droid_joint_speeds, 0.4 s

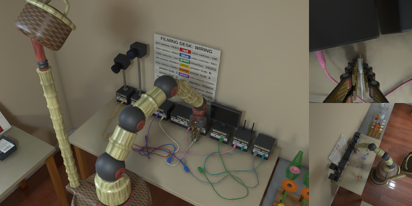R joints 10 40 26 72 0 42 -1, 700 -118 887, 0 0 -100, -16 -99 0, 11. Torso joints 296. Base. Camera -595 -626 2271, 66 41 -63, 52 -85 -1

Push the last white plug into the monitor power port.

[0.09, -0.05, -0.07, -0.04, -0.01, 0.15, -0.19, 1.00, 0.000, 0.000, 0.000, 0.000]
